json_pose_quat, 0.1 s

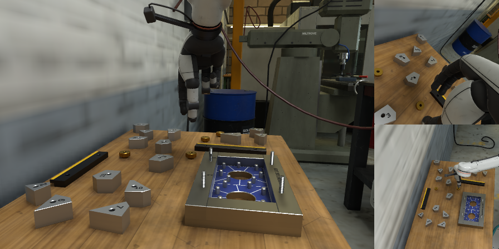R 627 -74 135, 1 -1 -100, 25 -97 2, 61, tips 21 25 177, 34 108 178, 9 107 178, -14 57 94, -30 55 85. Base. Camera 520 618 243, 16 -97 -20, -99 -16 1
{"arm": {"position": [0.627, -0.074, 0.135], "rotation": [0.008, 0.992, 0.127, 0.002], "gripper": 0.061, "thumb": [0.021, 0.025, 0.177], "index": [0.034, 0.108, 0.178], "middle": [0.009, 0.107, 0.178], "ring": [-0.014, 0.057, 0.094], "little": [-0.030, 0.055, 0.085]}, "base": [0.000, 0.000, 0.000]}

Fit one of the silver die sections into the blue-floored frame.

{"arm": {"position": [0.663, -0.038, 0.111], "rotation": [0.001, 0.999, 0.038, 0.003], "thumb": [0.021, 0.025, 0.176], "little": [-0.030, 0.056, 0.084]}}
